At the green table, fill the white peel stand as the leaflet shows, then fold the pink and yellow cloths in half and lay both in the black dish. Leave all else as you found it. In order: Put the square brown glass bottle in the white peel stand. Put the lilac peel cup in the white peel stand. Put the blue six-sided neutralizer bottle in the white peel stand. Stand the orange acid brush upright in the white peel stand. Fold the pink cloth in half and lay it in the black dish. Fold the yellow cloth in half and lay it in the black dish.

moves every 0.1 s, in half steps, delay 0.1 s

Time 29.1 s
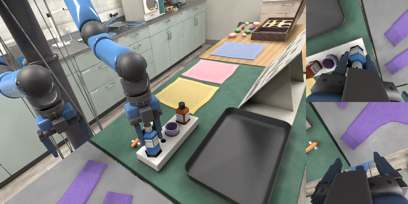C534 R420603350500600500420500440094e355556394 L483609349506598484406500465047e439539427

L499536502
L500524500
L500510500
L499502502
hold
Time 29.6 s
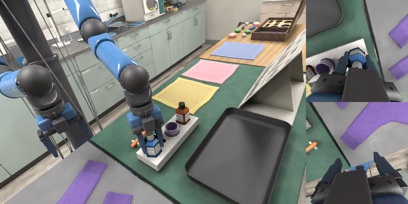C534 R420603350500600500420500440094e355556394 L483615349506598484406500465047e440537426

hold
L500498500500500500515
hold
hold
hold
hold
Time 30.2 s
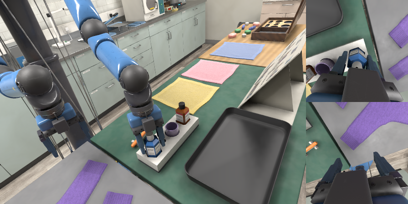C534 R420603350500600500420500440094e355556394 L483615349506598483406500465062e440537425

L499500502
hold
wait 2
L498474503
L497450508
L496444512496506502500
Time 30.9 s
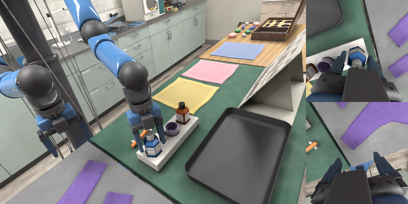C534 R420603350500600500420500440094e355556394 L482611349506598483406500465062e439539427

L494452518490514503500
L493470530486522502500
L494488541482526501500
L493502545480528503500
L493510545479530504500
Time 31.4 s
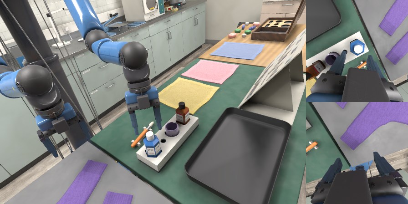C534 R420603350500600500420500440094e355556394 L481602357501596471402496483062e436549438

L492516544480530503500
L492520544479528502500
L493520542479528502500
L491520541479528502500
L491520541480528503500
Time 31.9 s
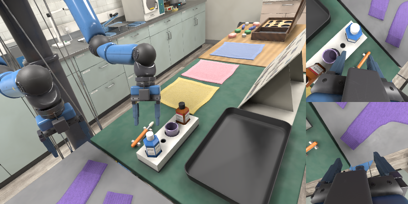C534 R420603350500600500420500440094e355556394 L479607369488588454401493512062e432558454

L491522541480528503500
L491524541480530503500
L491524541479530502500
L493522542479528502500
L491524541480526503500
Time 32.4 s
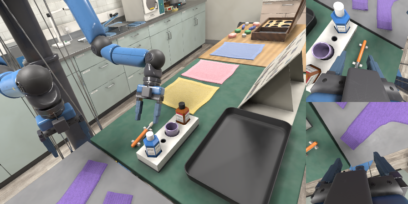C534 R420603350500600500420500440094e355556394 L476614382470576442409497542062e431561464

L493520532486524502500
L495514524490518500500
L498506513494508501500
hold
L500500500500500500500
